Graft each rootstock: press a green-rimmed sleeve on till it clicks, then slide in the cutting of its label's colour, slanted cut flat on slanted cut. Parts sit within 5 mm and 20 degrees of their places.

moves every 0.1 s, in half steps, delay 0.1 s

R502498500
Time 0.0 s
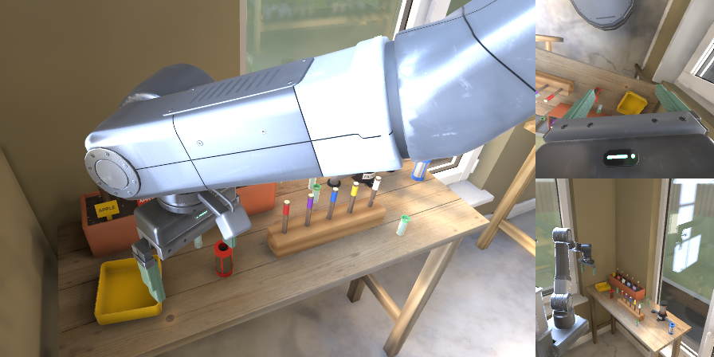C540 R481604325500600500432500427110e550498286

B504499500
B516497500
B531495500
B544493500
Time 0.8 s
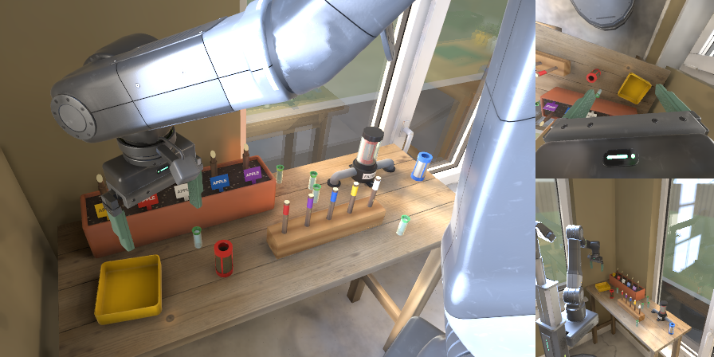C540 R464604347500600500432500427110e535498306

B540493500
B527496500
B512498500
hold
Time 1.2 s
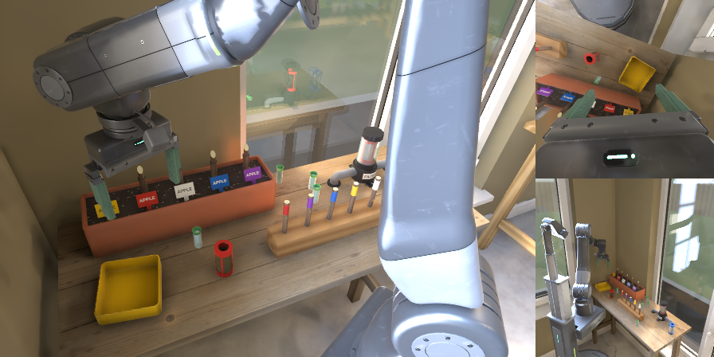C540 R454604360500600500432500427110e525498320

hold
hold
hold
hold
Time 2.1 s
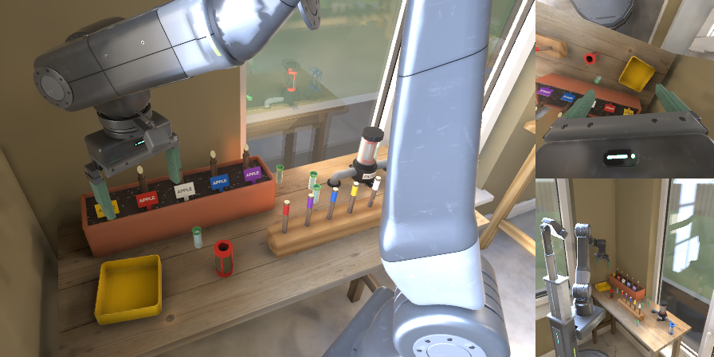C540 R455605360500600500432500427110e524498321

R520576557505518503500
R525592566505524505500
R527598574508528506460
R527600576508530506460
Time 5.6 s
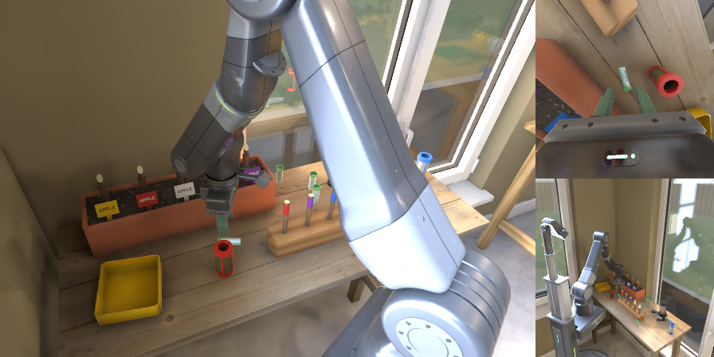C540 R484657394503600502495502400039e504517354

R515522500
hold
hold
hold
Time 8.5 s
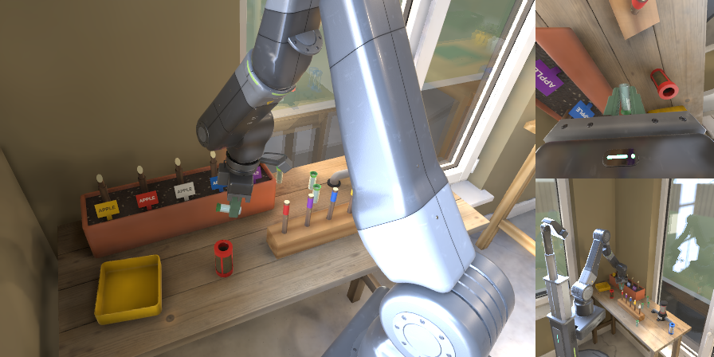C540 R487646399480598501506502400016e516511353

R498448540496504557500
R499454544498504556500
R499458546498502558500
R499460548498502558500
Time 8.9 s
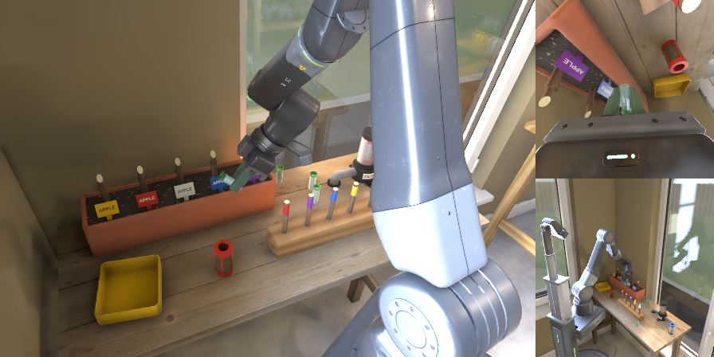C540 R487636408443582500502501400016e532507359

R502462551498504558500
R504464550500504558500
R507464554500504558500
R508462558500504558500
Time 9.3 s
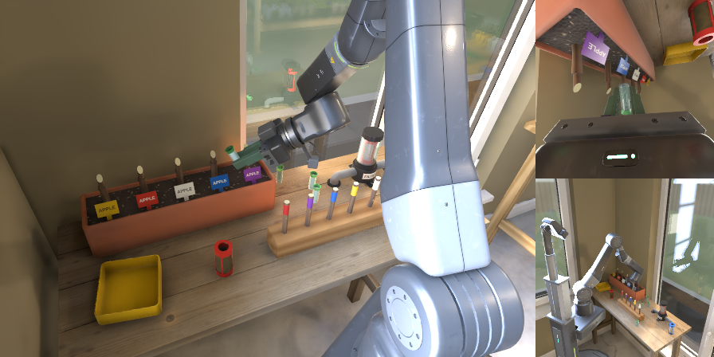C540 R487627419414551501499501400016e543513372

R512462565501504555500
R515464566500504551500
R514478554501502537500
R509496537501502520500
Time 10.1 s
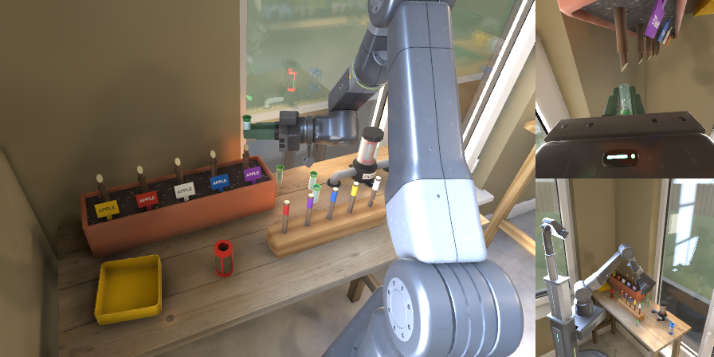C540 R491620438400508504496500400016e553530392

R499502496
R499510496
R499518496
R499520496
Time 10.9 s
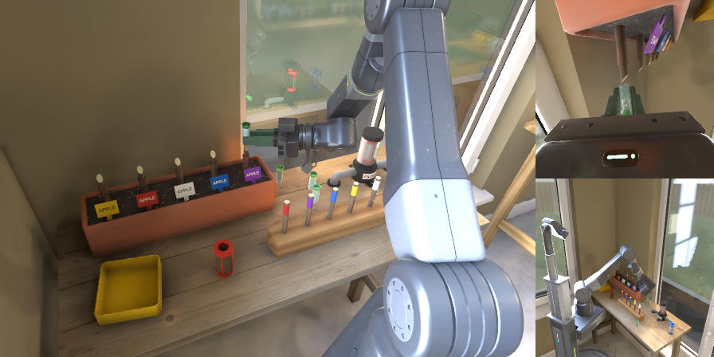C540 R491625438400508505495500400016e553533395

hold
hold
hold
R499496494
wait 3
R501504498
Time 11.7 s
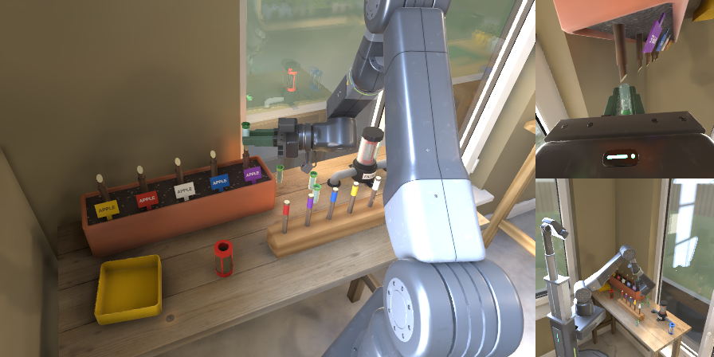C540 R491624437400508505495500400016e552533395

R500510500
R500514498
R501518496
R501522496
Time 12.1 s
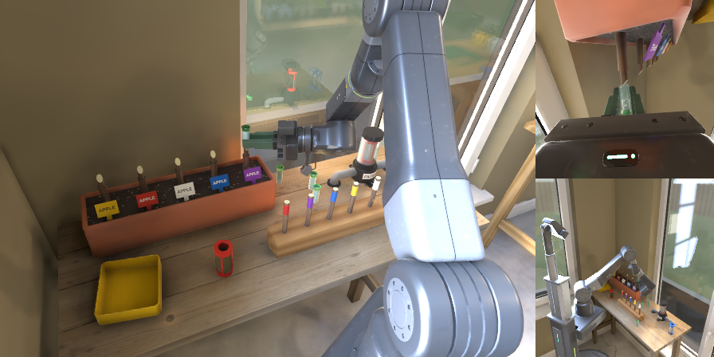C540 R491627437400508505495500400016e552535396

R501522496
R501520496
R501518498
R500514498
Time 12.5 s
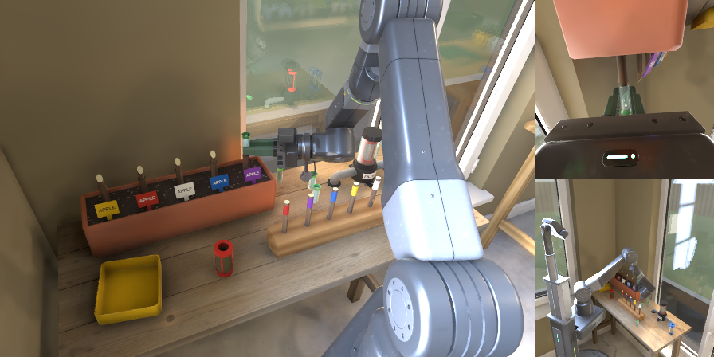C540 R491632437400508505495500400016e552539399

R500510498
R499514496
R499518496
hold
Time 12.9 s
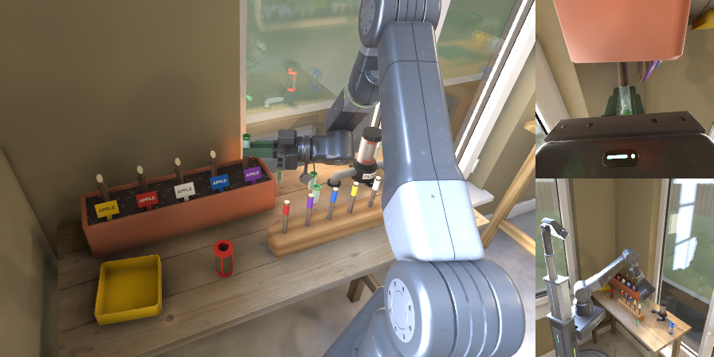C540 R491632437400506505495501400016e552540400

R500516498
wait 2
R500510498
R500504498
R500500498
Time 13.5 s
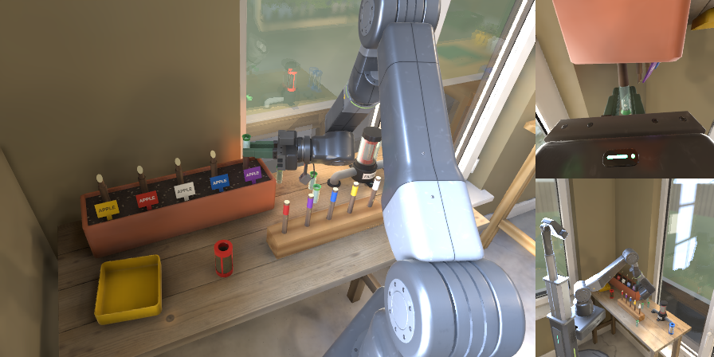C540 R491633437400507504496500400016e552541400

R500498498
R500496498
hold
hold
R501496498500500500519
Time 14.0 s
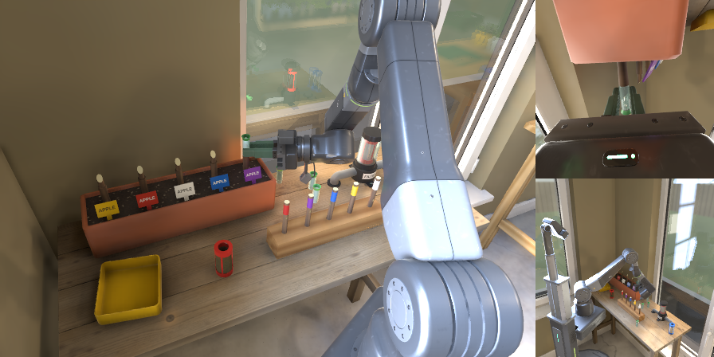C540 R491633437400508504496500400016e552540399

hold
hold
hold
hold
hold
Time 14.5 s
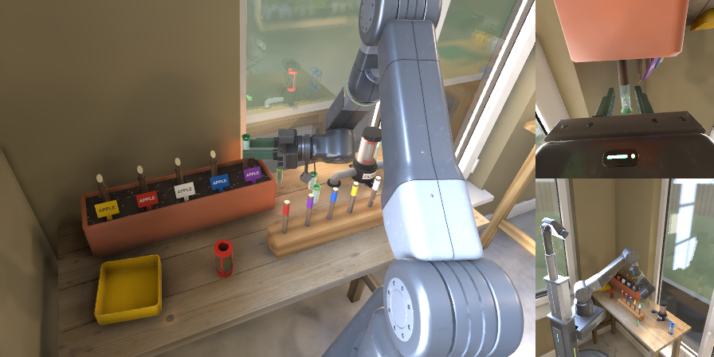C540 R491632437400508504496500400035e552540399

R499490496
R499474496
R500450498500500500504
R501424498
R520432497500508490500
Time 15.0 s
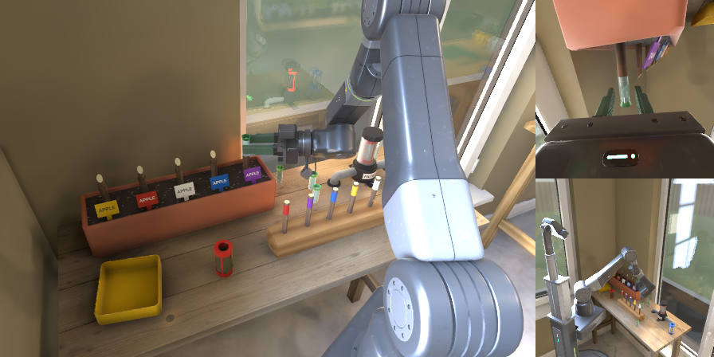C540 R491627437400508504496500400035e553535396

R549474500497522470500
R565514502494532458500
R560532501491534455500
R552540501488534453500
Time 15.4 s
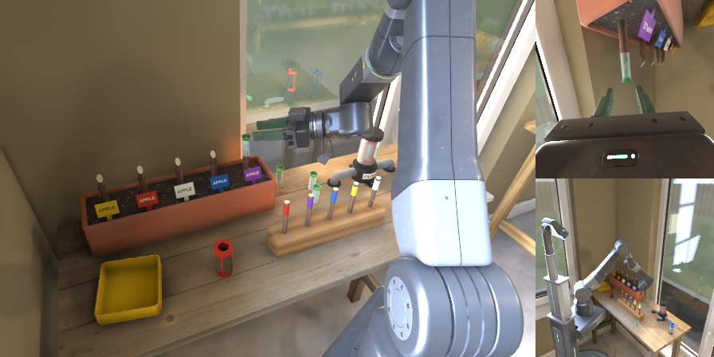C540 R500620438405526518481499402039e556521383

R548540502486536452500
R548540501480536453500
R547538497477536456500
R547536497475536459500
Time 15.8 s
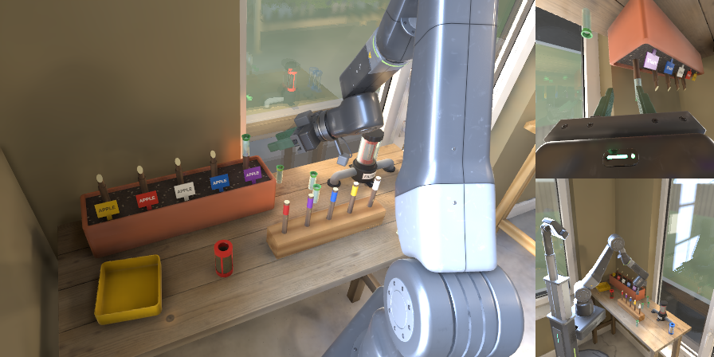C540 R511629438427559535456499410039e554511372

R546534495473534459500
R544532495472534462500
R542530496473534466500
R542532494469534467500
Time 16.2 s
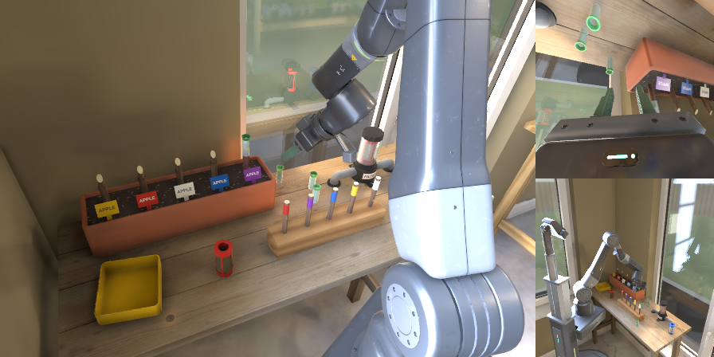C540 R521637437457583535435498424039e546508366

R545534491465534467500
R551538489464536470500
R554544486460536471500
R552544487461532477500
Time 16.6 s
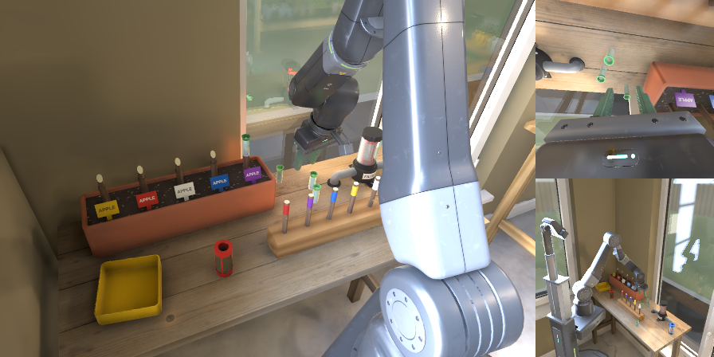C540 R531644436485597520417499444039e540512370

R541540490473522484500
R527530491485512491500
R511514493
hold
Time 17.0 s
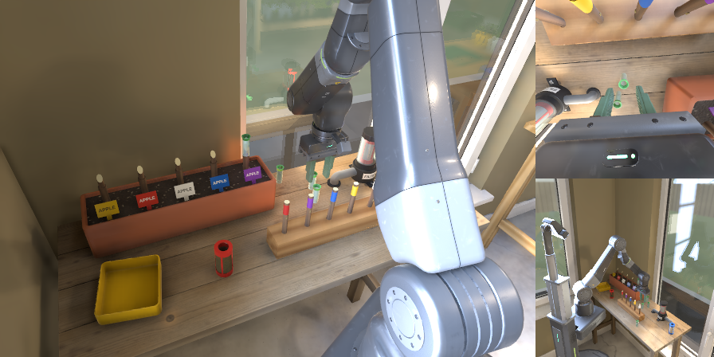C540 R540653434499600500409500459039e539519379

hold
hold
R500514498
R498528499
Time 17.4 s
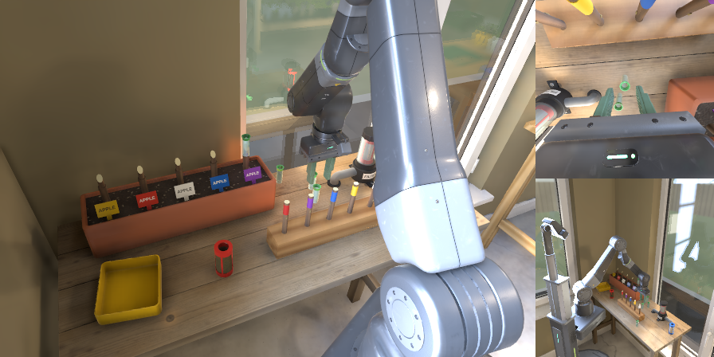C540 R540653434500600500409500459039e539519379

R498536500500502500500
R500536498500502500492
R500530498
R500520498
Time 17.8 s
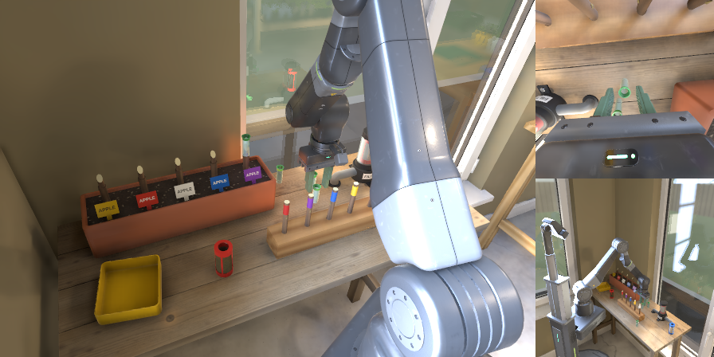C540 R540661434500600500408500460038e537524384

R500510498
hold
hold
R501496498500500500479
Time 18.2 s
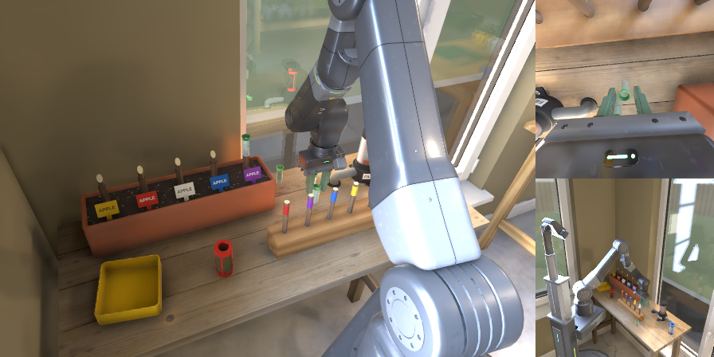C540 R540664435500600500408500460031e537526386

hold
R500498498
hold
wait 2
R501482496
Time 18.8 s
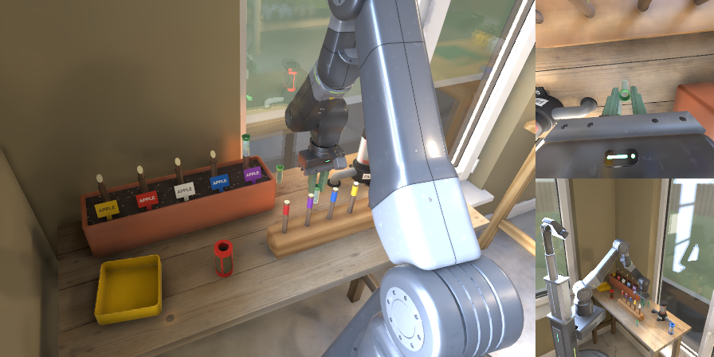C540 R540663435500600500408500460020e537526386

R499460496
R495430495
R484408494
R464396488
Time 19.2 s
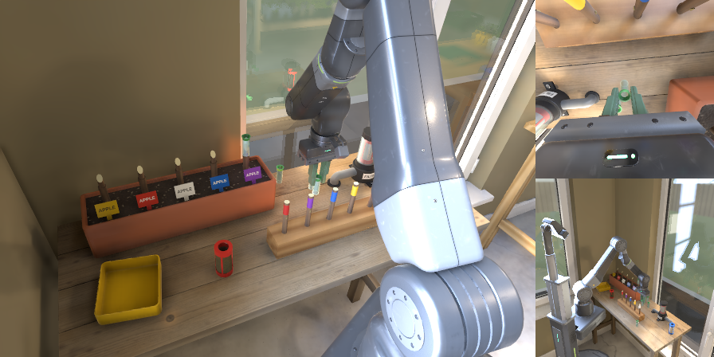C540 R539653434500600500408500460020e538521381

R442396483
R420408479
R403424475
R389444470
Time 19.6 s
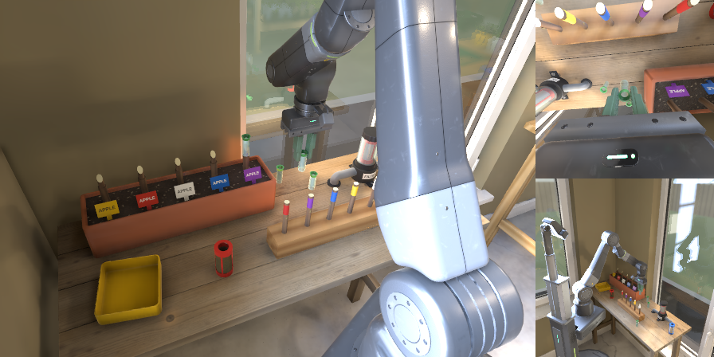C540 R525632431500600500408500460020e536510366

R383460467
R381470468
R381474468
R379476468
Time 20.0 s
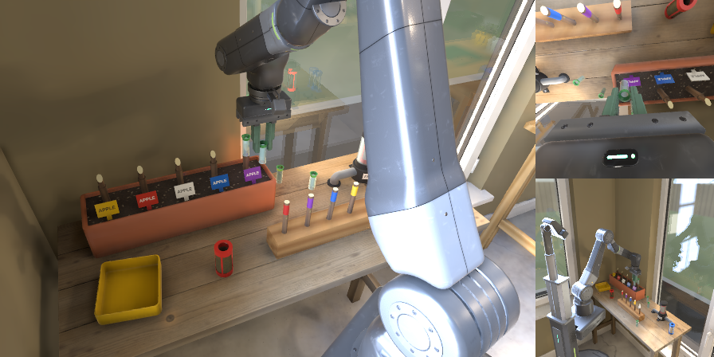C540 R499624424500600500408500460020e527508357

R379476468
R381476468
R381474468
R379474468
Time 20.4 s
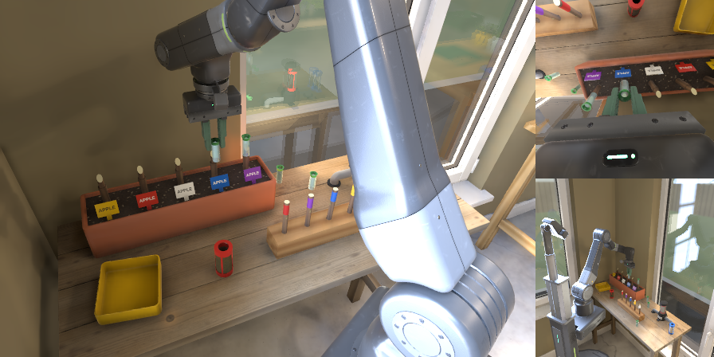C540 R473618418500600500408500460020e517510353

R379476468
R381476468
R381476468
R381476468
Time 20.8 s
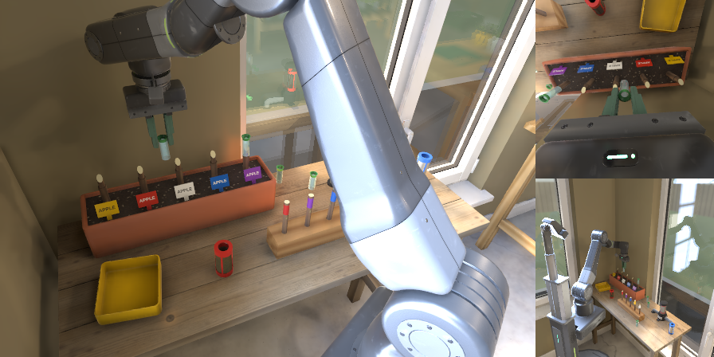C540 R446613411500600500408500460020e505515350

R381480470
R390492472
R405504474
R438518482
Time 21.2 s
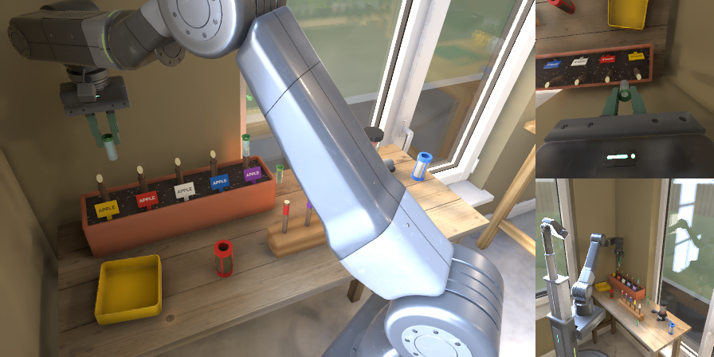C540 R421611405500600500408500460020e491524348

R471524491
R493516498
R500504500
hold
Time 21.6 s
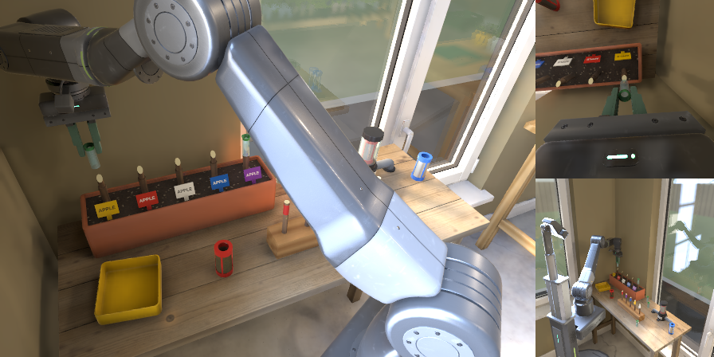C540 R414615403500600500408500460020e485530348

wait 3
R505498503
hold
R504498501
hold
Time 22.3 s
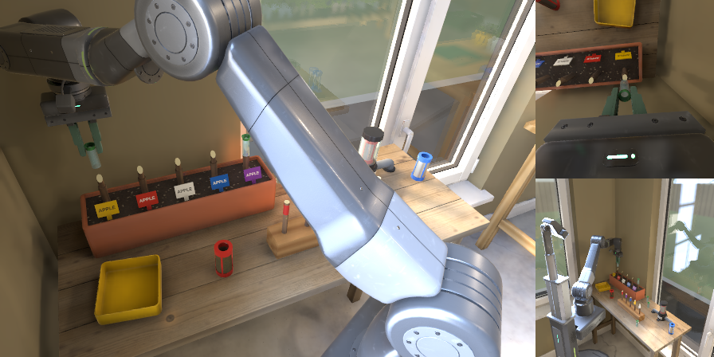C540 R415615404500600500408500460020e485531348

hold
R502510500499500502500
R501520498
R502524500499500502500
R502522500
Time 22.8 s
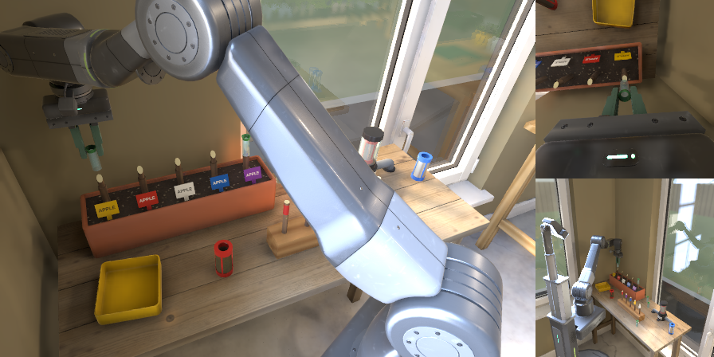C540 R415617403499600499408499460020e485531349

R502522500
R503524497
R503524497
R503522497
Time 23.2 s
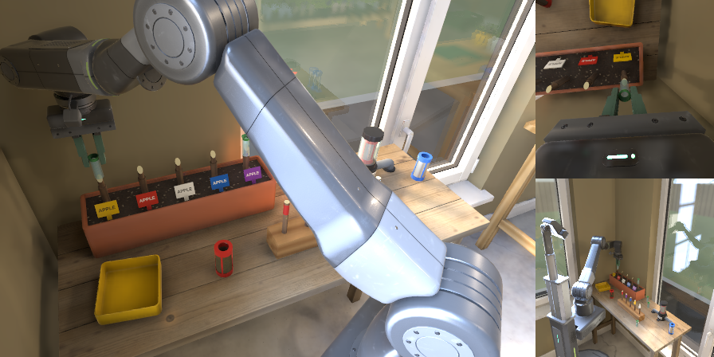C540 R415622403498600499408498460020e484532349

R501522498
R502520500
R502518500
R502514500
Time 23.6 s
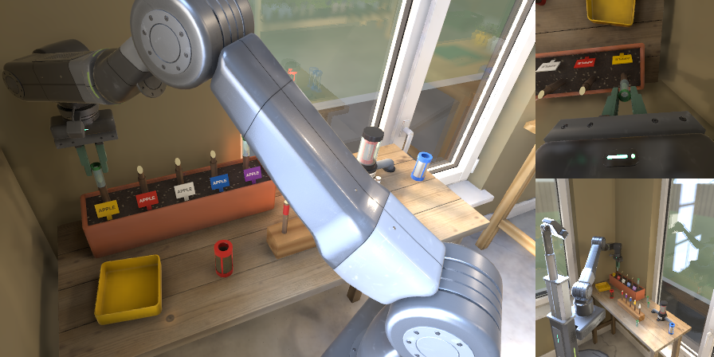C540 R415628403498600499408498460020e483534350

R502520500
R502526500
R502526500
hold
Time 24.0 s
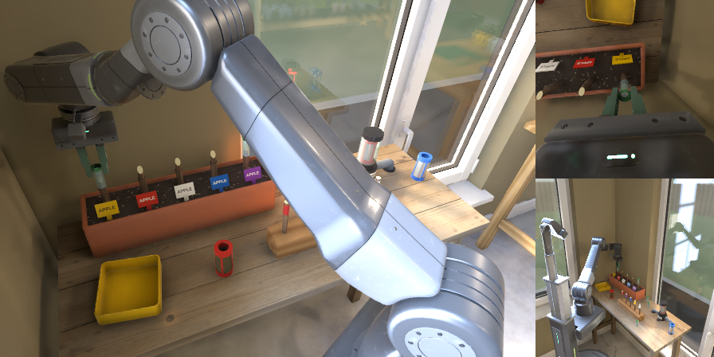C540 R415628403498600499408498460020e482534350

hold
R502514500
R502504500
R502496500
R502492500
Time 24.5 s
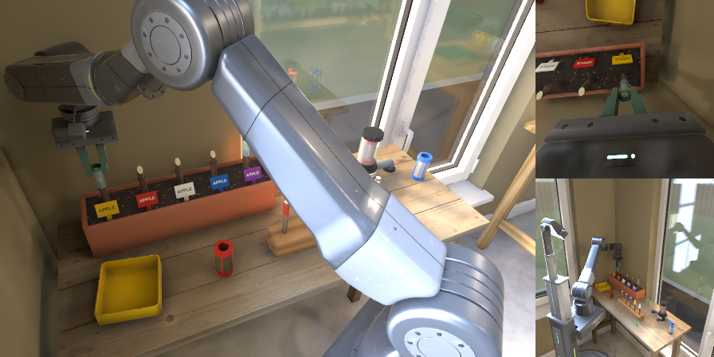C540 R415628403498600499408498460020e483534350

hold
hold
R504498499
hold
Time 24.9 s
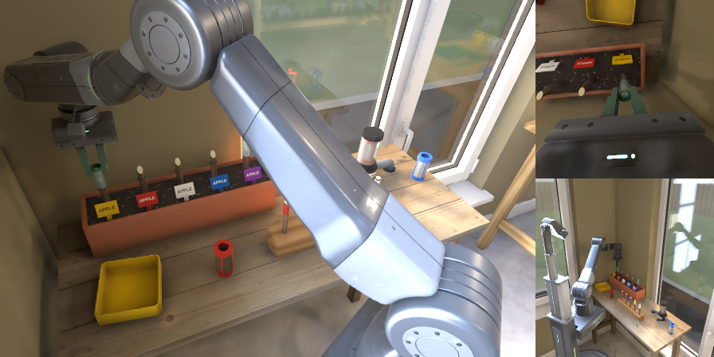C540 R415628403498600499408498460020e483534350

hold
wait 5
R502498500500500500516
hold
hold
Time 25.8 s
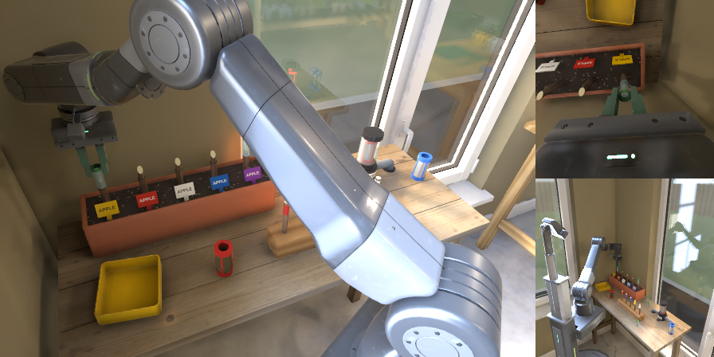C540 R415628403499600499408498460020e483534350

hold
hold
hold
R502494500500500500504
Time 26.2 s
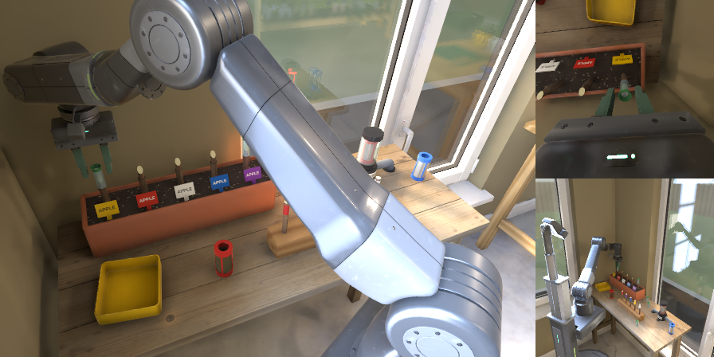C540 R415628403499600499408498460036e483534350

R504476499
R504452499
R504422501
R505400503
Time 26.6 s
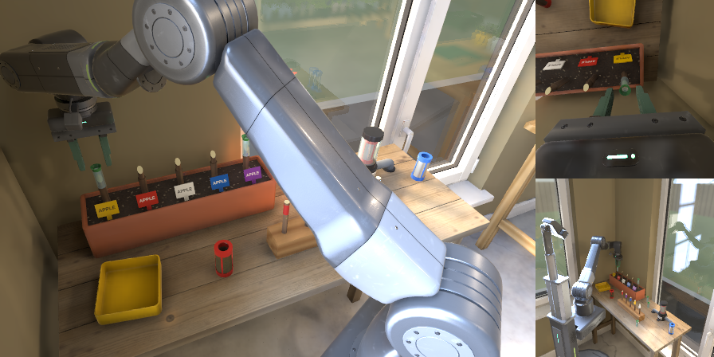C540 R415621403499600499408498460040e484532349

R509382504
R514374505500504500500
R523372509500508500500
R537380516500510500500
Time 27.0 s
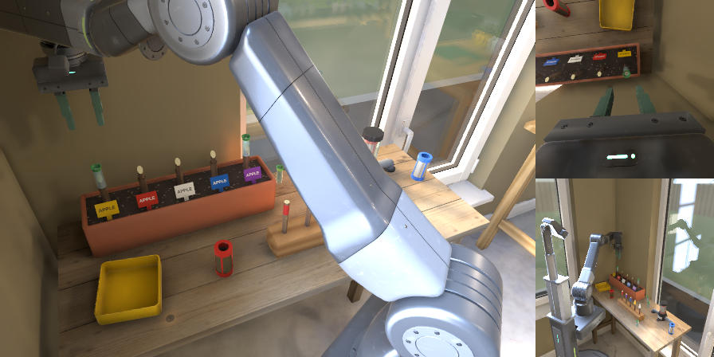C540 R417595404498600499408498462040e489526347

R561398528500512500500
R582428541500512500500
R598480548500514498500
R603528551500516498500
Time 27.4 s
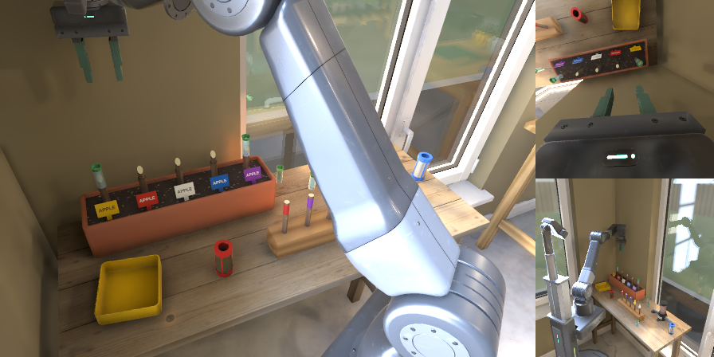C540 R431577411498600499405498470040e498518348

R601558551500516500500
R601566549500516500500
R600568547500518498500
R598568548502518500500
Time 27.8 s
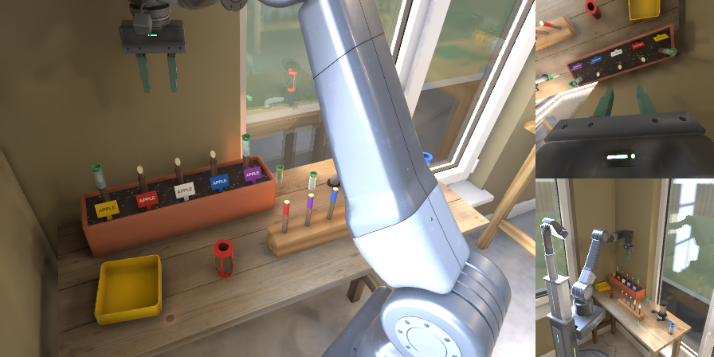C540 R453589422499600499402498482040e509513351

R596570548502518500500
R598570548501518498500
R598570548500518498500
R598568548500518500500
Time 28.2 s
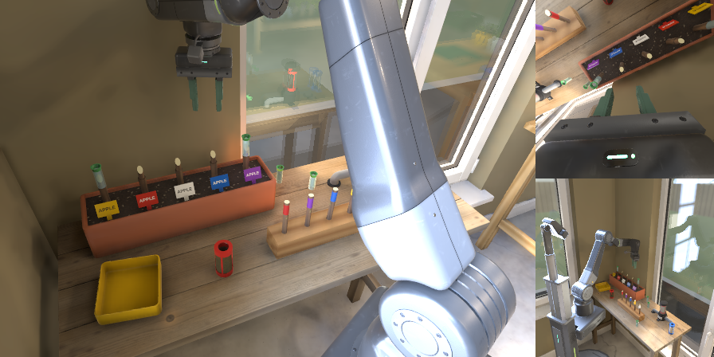C540 R474605433499600500400499496040e516512357

R596568548502516500500
R596568546502516500500
R594572545502514500500
R591578543501514498500
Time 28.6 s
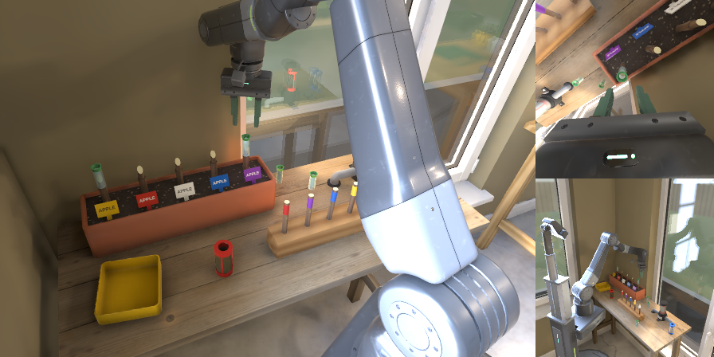C540 R495620444499600500400499508040e522515366

R584586541500512498500
R575592537500510500500
R558594527502508500500
R541588517
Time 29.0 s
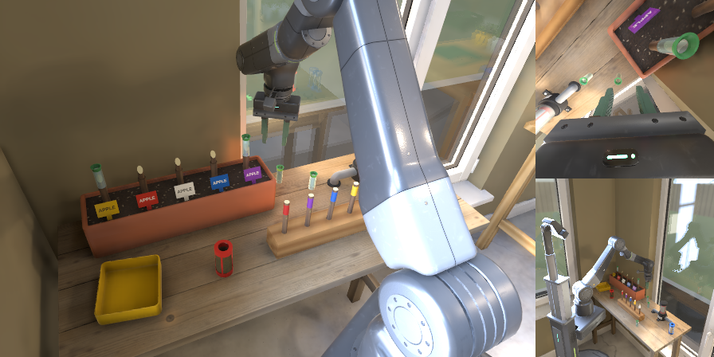C540 R512640453499600499401499517040e527523379

R520566507502502500500
R509544502
R502520500
R501504498500500500500
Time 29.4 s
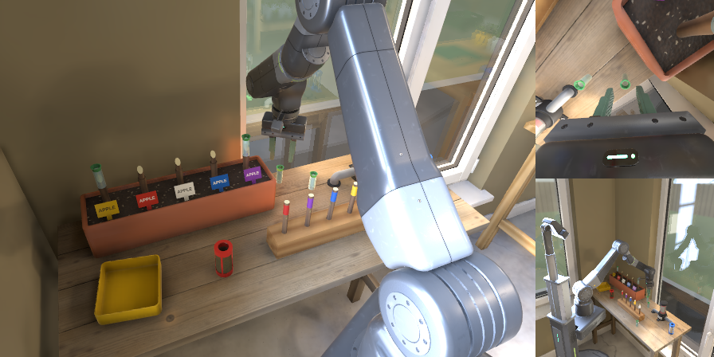C540 R516653455500600500402500518040e527531387

hold
hold
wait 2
R497498497
R495498495
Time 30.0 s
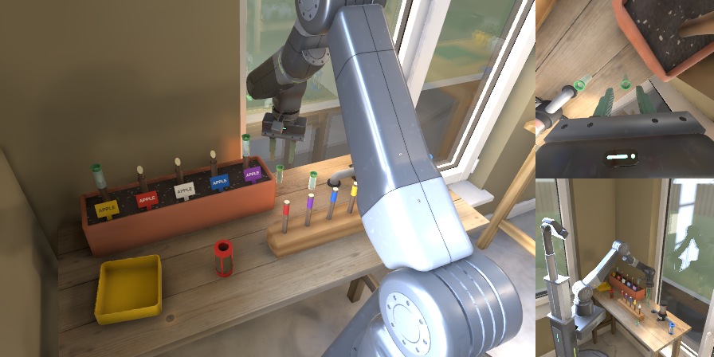C540 R516653455500600500402500518040e527531387

hold
hold
hold
R501512498
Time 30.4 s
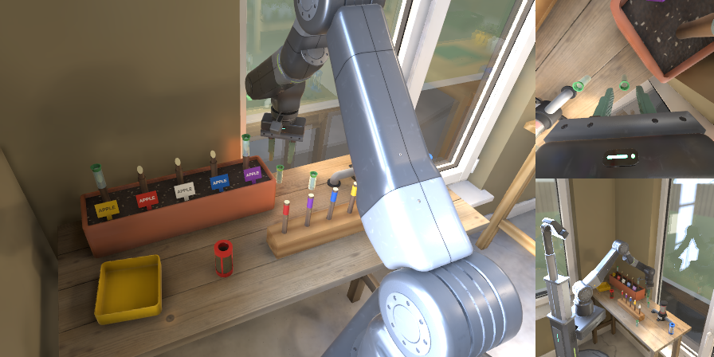C540 R516653454500600500402500518040e526531387

R500526498
R500536498
R500536498500500500492
R501530498
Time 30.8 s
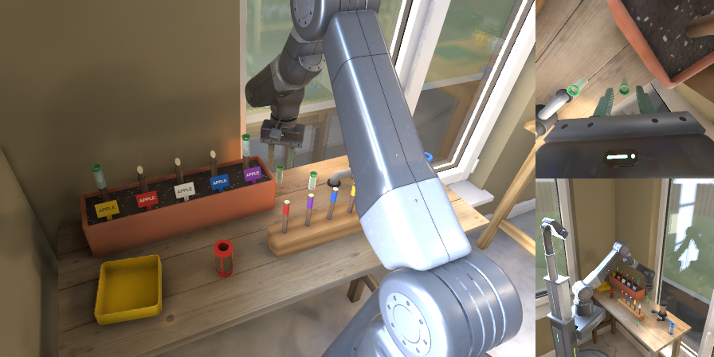C540 R516659454500600500402500518040e525534389

R501520498
R500510498
hold
hold
